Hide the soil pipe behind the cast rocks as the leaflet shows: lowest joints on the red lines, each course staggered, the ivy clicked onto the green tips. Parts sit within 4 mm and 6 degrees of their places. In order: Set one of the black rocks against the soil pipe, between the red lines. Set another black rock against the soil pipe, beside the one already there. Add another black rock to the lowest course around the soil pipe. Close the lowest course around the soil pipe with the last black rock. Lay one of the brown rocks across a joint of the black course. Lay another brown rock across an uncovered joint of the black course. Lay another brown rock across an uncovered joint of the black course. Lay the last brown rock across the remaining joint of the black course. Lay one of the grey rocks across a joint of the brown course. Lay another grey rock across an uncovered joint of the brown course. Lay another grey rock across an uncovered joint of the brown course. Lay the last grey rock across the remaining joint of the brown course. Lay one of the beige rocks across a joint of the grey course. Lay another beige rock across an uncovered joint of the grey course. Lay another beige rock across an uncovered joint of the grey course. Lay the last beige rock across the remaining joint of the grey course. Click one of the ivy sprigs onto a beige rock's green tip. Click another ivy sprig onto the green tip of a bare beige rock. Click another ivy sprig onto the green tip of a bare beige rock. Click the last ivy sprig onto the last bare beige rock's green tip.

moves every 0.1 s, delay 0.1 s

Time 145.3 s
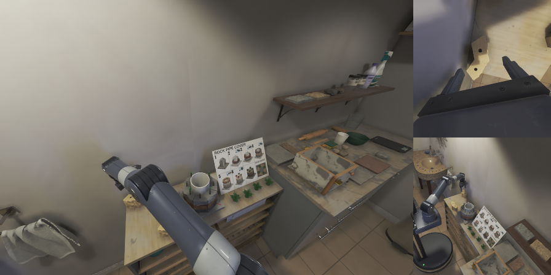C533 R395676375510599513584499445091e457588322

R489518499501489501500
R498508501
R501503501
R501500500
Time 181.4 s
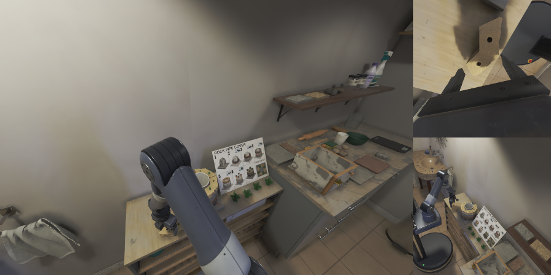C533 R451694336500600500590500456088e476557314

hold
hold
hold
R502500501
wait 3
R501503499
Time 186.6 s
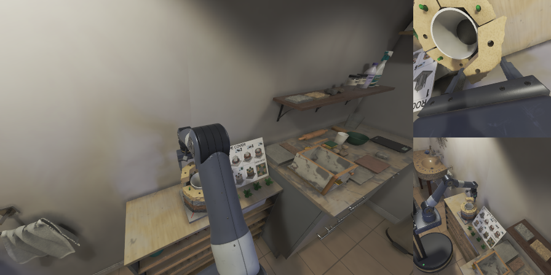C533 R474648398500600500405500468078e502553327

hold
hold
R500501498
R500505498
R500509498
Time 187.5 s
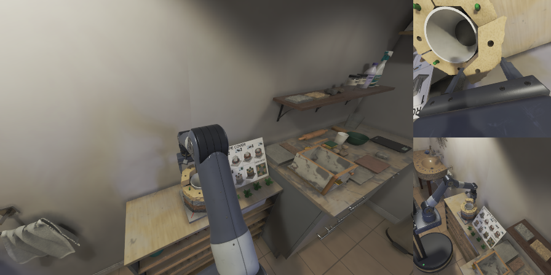C533 R473654398500600500405500468078e502555328

R500511499
R500509499
R500505499500500501500
R500501499
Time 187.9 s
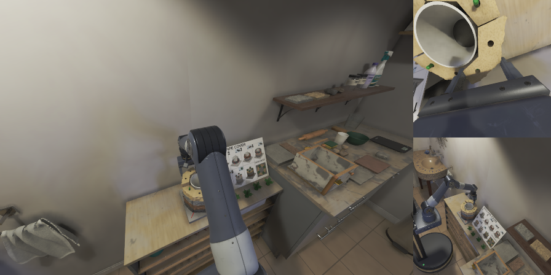C533 R473660398501600500405501468078e501557330

hold
hold
R500499499500500500514
R500499499500500500508
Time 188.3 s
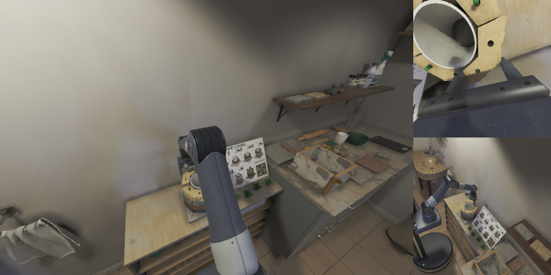C533 R473661398500600500405500468078e501557330

hold
hold
R501495499
R501487499
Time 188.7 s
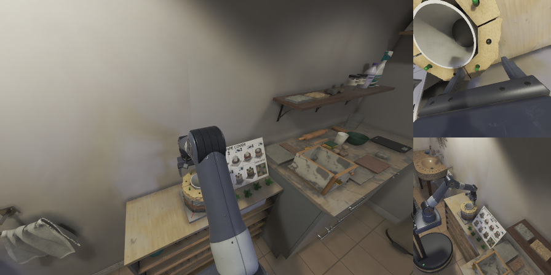C533 R473661398500600500405500468086e501557331

R501479499
R502475498500499500500
R508479496500494500500
R518489493500487500500
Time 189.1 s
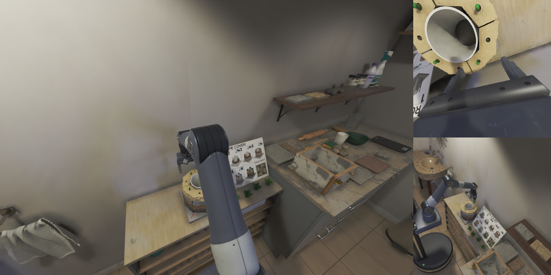C533 R474652397500600500406500466086e502554328

R532497489500477500500
R546499484500468500500
R555499480500462500500
R559499479500460499500
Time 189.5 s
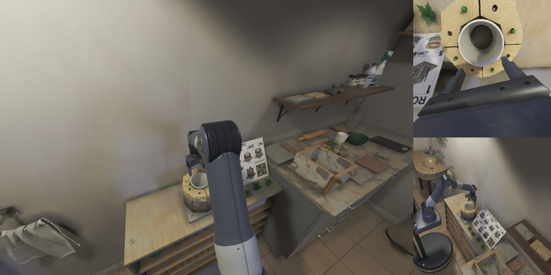C533 R490650392500600500427500432086e509549323

R560499479500460499500
R560499478500460499500
R558500479500460499500
R552500481500462499500
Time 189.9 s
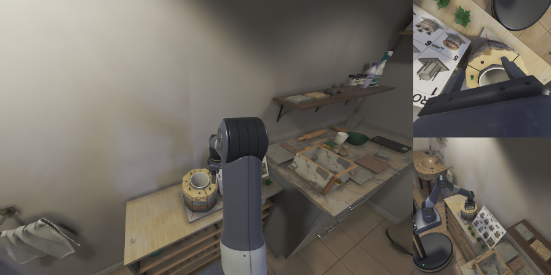C533 R515650383500600500479500402086e520542315

R542501485500469499500
R528504490500478499500
R514505495500488499500
R506503498
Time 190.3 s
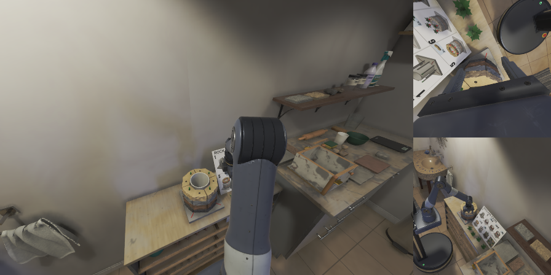C533 R531652378500600500519500402086e526540311

hold
hold
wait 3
R499500500
hold
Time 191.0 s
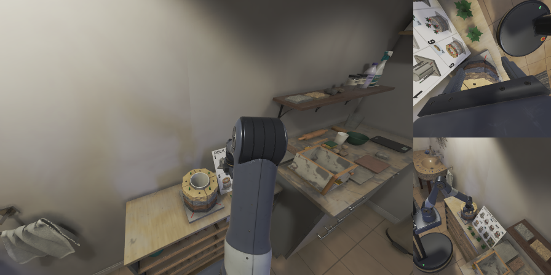C533 R532652378500600500521500402086e527540311

hold
hold
B500496500
B500484501
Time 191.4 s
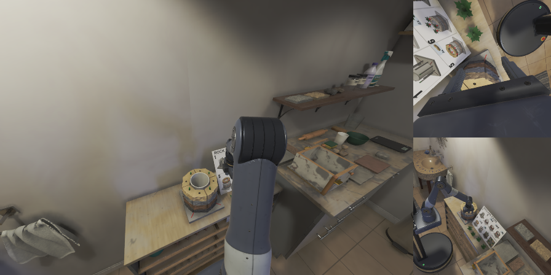C533 R532652378500600500521500402086e527540311

B500470503
B500464503
B500469502
B500483501
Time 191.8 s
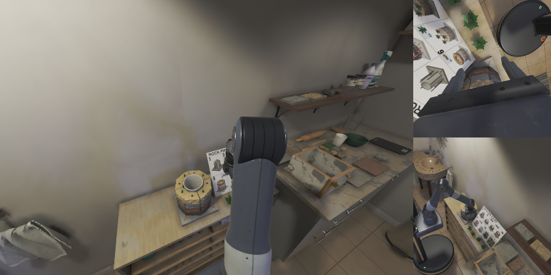C533 R532652378500600500521500402086e525540310

hold
hold
hold
hold
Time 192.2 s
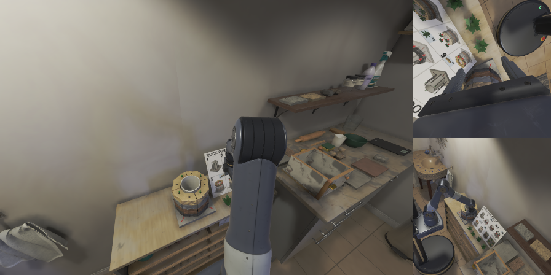C533 R532652378500600500521500402086e527540311

R503504503500500500460
R504509506500500500460
R503517504500500500460
R501526501500500500460
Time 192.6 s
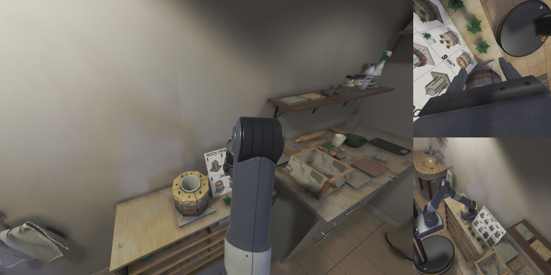C533 R533655380500600500521500402071e527542313

R500541500500500500463
R500552500
R500554499
R500549499
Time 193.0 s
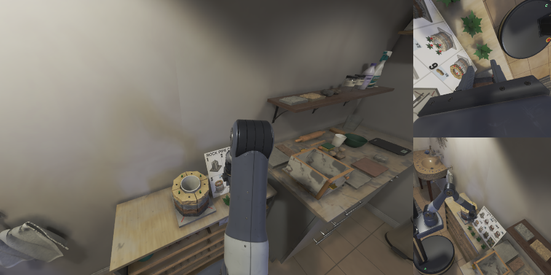C533 R533674380500600500521500402035e529548324

R500535499
R500521500
R500509499
R500503499
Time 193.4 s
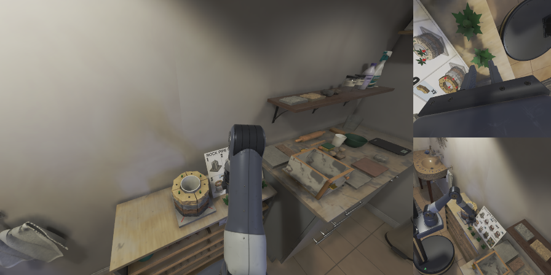C533 R533688380500600500521500402030e529557334

hold
hold
hold
R501505499
R501511498
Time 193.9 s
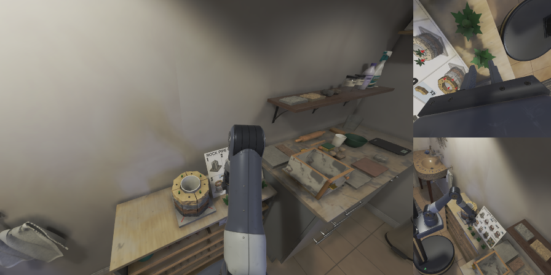C533 R533689380500600500521500402030e530557335

R501515499
R500516500
R500513499
R500507499
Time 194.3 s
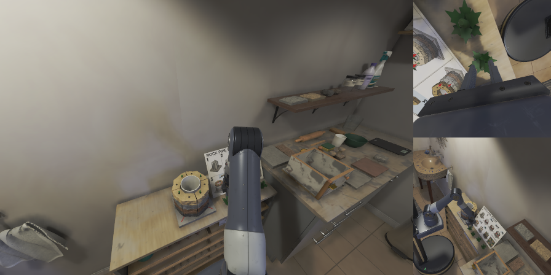C533 R533695379500600500521500402030e530561339

hold
R500500500
hold
hold
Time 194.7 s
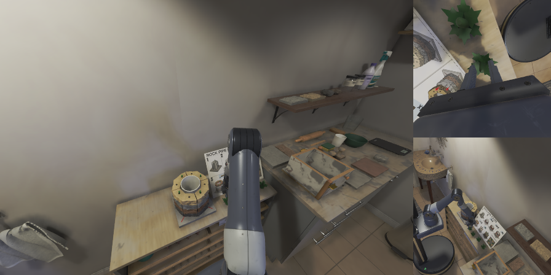C533 R533697379500600500521500402030e530563340

R500499499500500500470
hold
hold
hold
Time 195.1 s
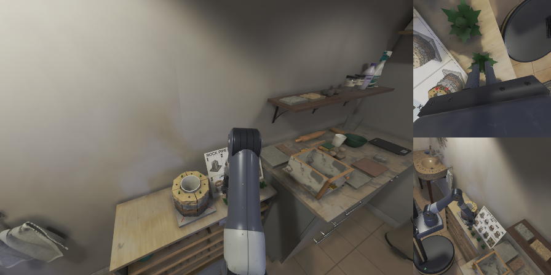C533 R533697379500600500521500402013e530563340

hold
hold
R500498500
R500491499
R500480499
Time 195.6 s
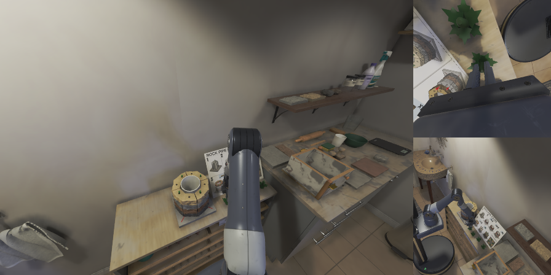C533 R533696379500600500521500402012e530563340

R500463499
R499449499
R492442497500501500500
R483441496499502500500
